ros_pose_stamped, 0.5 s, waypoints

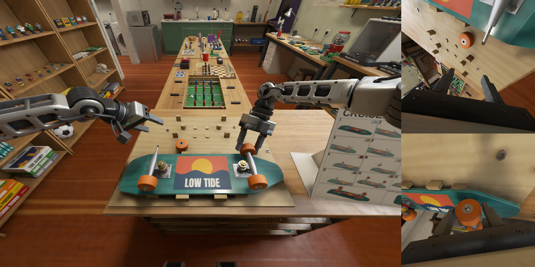R 428 -171 84, -51 29 -81, 1 -94 -34, 62. L 494 176 142, 48 -43 -76, -1 87 -50, 62. Base. Head 0 45. Camera 121 0 473, 71 0 -71, 0 -100 0
right_pose: {position: {x: 0.4280, y: -0.1713, z: 0.0837}, orientation: {x: -0.950, y: -0.049, z: 0.258, w: 0.167}}
right_gripper: {position: 0.0620}
left_pose: {position: {x: 0.4937, y: 0.1765, z: 0.1423}, orientation: {x: -0.068, y: 0.936, z: -0.249, w: 0.238}}
left_gripper: {position: 0.0619}
base: {forward: 0.0000, left: 0.0000, turn_left: 0.000}
head: {pan: -0.002, tilt: 0.786}

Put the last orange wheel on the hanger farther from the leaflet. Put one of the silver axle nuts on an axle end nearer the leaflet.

right_pose: {position: {x: 0.4478, y: -0.1828, z: 0.1155}, orientation: {x: -0.950, y: -0.049, z: 0.258, w: 0.167}}
left_pose: {position: {x: 0.4939, y: 0.1765, z: 0.1421}, orientation: {x: -0.069, y: 0.936, z: -0.249, w: 0.238}}
head: {pan: -0.004, tilt: 0.784}
